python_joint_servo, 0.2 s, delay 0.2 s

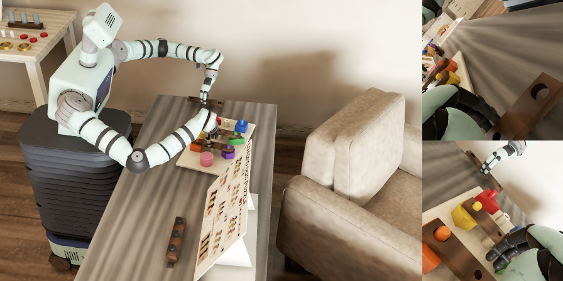R joints 74 39 -42 83 109 -85 -8, 591 -50 84, 3 2 -100, 18 98 3, 42, tips 13 12 105, 18 67 106, 3 66 106. L joints 47 67 -27 90 139 -101 -43, 504 304 38, 0 0 -100, 13 99 0, 25, tips 13 -20 104, 18 -57 105, 3 -58 106. Torso joints 145. Base. Camera 814 -1521 1260, -12 78 -62, 99 16 1
right.servo_j([1.289, 0.687, -0.725, 1.455, 1.911, -1.479, -0.136])
right.gripper.move(0.042)
right.move_thumb(0.013, 0.012, 0.105)
right.move_index(0.018, 0.067, 0.106)
right.move_middle(0.003, 0.066, 0.106)
left.servo_j([0.828, 1.175, -0.466, 1.567, 2.429, -1.771, -0.744])
left.gripper.move(0.025)
left.move_thumb(0.013, -0.020, 0.104)
left.move_index(0.018, -0.057, 0.105)
left.move_middle(0.003, -0.058, 0.106)
torso.move(0.145)
base.move(0.000, 0.000, 0.000)

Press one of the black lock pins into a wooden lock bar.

right.servo_j([1.195, 0.906, -0.632, 1.549, 2.086, -1.551, -0.209])
right.gripper.move(0.043)
right.move_thumb(0.013, 0.011, 0.105)
right.move_middle(0.003, 0.067, 0.106)
left.servo_j([1.077, 1.127, -0.558, 1.507, 2.506, -1.865, -0.581])
left.gripper.move(0.010)
left.move_thumb(0.015, -0.041, 0.098)
left.move_index(0.017, -0.043, 0.101)
left.move_middle(0.004, -0.050, 0.103)
base.move(0.000, 0.000, 0.001)
